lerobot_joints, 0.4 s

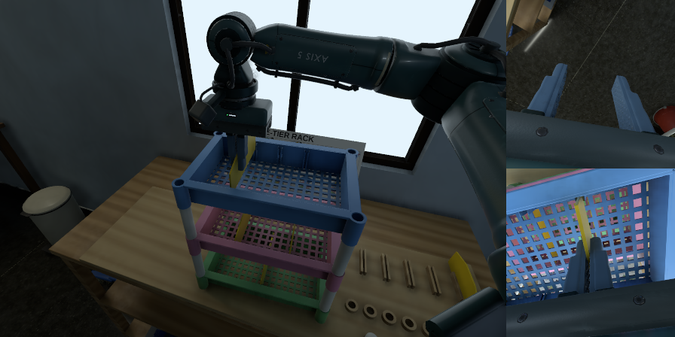R joints 105 35 -90 95 -78 97 -83, 470 -145 400, 0 0 -100, 60 80 0, 2. L joints 126 65 -114 113 -73 93 -65, 401 303 392, 1 0 -100, -94 35 -1, 50. Torso joints 483. Base. Head -22 37. Camera 110 -32 666, 75 -29 -60, -37 -93 0
{"right_j1.pos": 104.5, "right_j2.pos": 35.5, "right_j3.pos": -89.8, "right_j4.pos": 94.9, "right_j5.pos": -77.5, "right_j6.pos": 97.5, "right_j7.pos": -82.7, "right_grip.pos": 2, "left_j1.pos": 126.1, "left_j2.pos": 64.7, "left_j3.pos": -113.9, "left_j4.pos": 112.8, "left_j5.pos": -73.5, "left_j6.pos": 92.6, "left_j7.pos": -65.3, "left_grip.pos": 46, "t1.pos": 483.4, "forward.pos": 0.0, "left.pos": 0.0, "turn_left.pos": 0.0, "pan.pos": -21.5, "tilt.pos": 36.7}

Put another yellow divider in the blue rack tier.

{"right_j1.pos": 102.8, "right_j2.pos": 36.1, "right_j3.pos": -92.6, "right_j4.pos": 96.8, "right_j5.pos": -79.3, "right_j6.pos": 93.7, "right_j7.pos": -82.2, "right_grip.pos": 0, "left_j1.pos": 126.2, "left_j2.pos": 64.7, "left_j3.pos": -113.9, "left_j4.pos": 112.8, "left_j5.pos": -73.4, "left_j6.pos": 92.7, "left_j7.pos": -65.3, "left_grip.pos": 46, "t1.pos": 482.5, "forward.pos": 0.1, "left.pos": 0.1, "turn_left.pos": 0.0, "pan.pos": -21.5, "tilt.pos": 36.7}
